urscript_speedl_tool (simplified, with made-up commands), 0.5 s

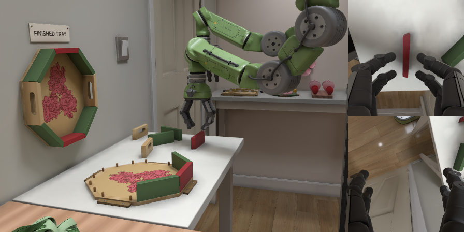R 120 149 1485, 0 100 0, -65 0 -76, 126, tips 18 -74 147, 18 74 147, -18 74 147, -18 -74 147. L 78 275 1206, 0 100 0, -92 0 40, 36, tips 19 26 147, 18 -26 147, -18 -26 146, -18 27 146. Base. Camera 351, 0 20 98, 100 2 0

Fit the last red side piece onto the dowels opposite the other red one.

right: speedl(in_tool([0.002, -0.001, -0.001, 0.00, 0.00, 0.00]), a=5)
right: rq_move(0)
right: set_thumb([0.000, 0.000, 0.000])
right: set_index([0.000, 0.000, 0.000])
right: set_middle([0.000, 0.000, 0.000])
right: set_ring([0.000, 0.000, 0.000])
left: speedl(in_tool([0.001, 0.001, 0.018, 0.00, 0.00, 0.00]), a=5)
left: rq_move(205)
left: set_thumb([0.000, -0.011, 0.000])
left: set_index([0.000, 0.013, -0.001])
left: set_middle([0.000, 0.010, 0.002])
left: set_ring([0.000, -0.009, 0.001])
set_base([0.000, 0.000, 0.000])
